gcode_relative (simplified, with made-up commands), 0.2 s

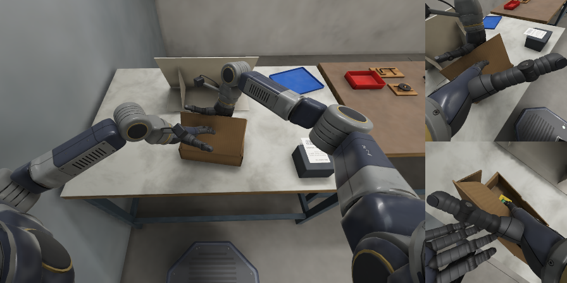R 497 1 919, -74 17 -65, 67 16 -72, 96, tips 123 4 30, 27 144 95, 4 153 102, -18 145 98, -40 123 85. L 401 46 955, -31 -30 -90, -86 49 14, 96, tips 122 -2 32, 27 -143 97, 4 -158 95, -26 -144 98, -40 -124 84. Base. Head 0 55. Camera 104 0 1461, 57 0 -82, 0 -100 0

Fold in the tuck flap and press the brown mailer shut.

T1 G91 G1 X0.7 Y0.1 Z0.5 A0.0 B0.4 C0.0 S96.0
T1 M100 (thumb) -0.8 -0.2 -2.5
T1 M100 (index) -0.3 -2.0 3.5
T2 G91 G1 X1.1 Y-0.1 Z-0.8 A0.1 B-0.2 C0.0 S95.5
T2 M100 (middle) -0.1 3.9 5.3
T2 M100 (ring) 7.5 -1.5 -1.5
